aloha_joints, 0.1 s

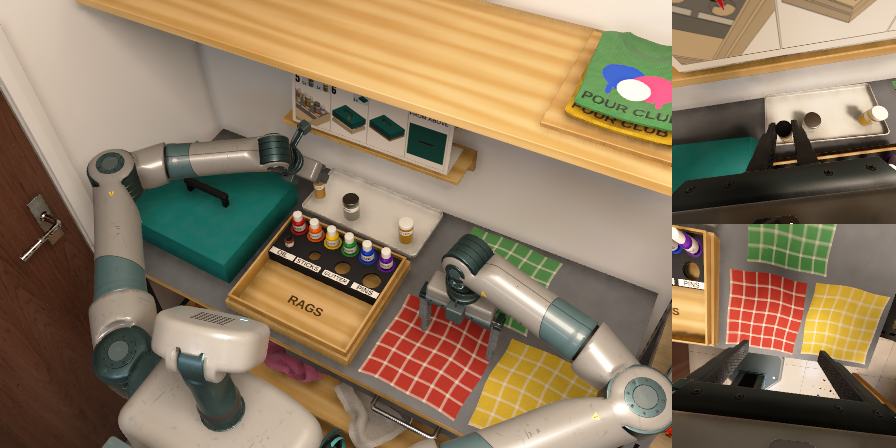R joints 100 48 -83 125 -76 97 -101, 476 -215 195, 0 0 -100, 0 -100 0, 128. L joints 99 48 -100 101 65 -66 60, 761 291 158, 58 0 -82, 0 -100 0, 27. Torso joints 632. Base. Camera -209 -431 1404, 52 37 -77, 51 -86 -7
[1.730, 0.842, -1.737, 1.766, 1.142, -1.147, 1.040, 0.21, 1.743, 0.836, -1.454, 2.190, -1.335, 1.701, -1.765, 1.00, 0.632, 0.000, 0.000, 0.000]

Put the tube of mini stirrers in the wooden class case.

[1.776, 0.866, -1.714, 1.866, 1.166, -1.224, 1.089, 0.19, 1.743, 0.836, -1.454, 2.190, -1.335, 1.701, -1.765, 1.00, 0.632, 0.000, 0.000, 0.000]
